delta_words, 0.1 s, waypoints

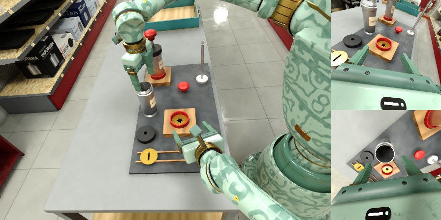R -128 437 556, 1 100 0, 41 0 91, 84. L 15 527 387, -27 37 89, 96 0 29, 90. Base. Camera 1383, -9 73 67, 99 12 0

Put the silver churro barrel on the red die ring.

R left 13 down 6 away 7 ccw 5 L right 0 tipleft 1 B500500500
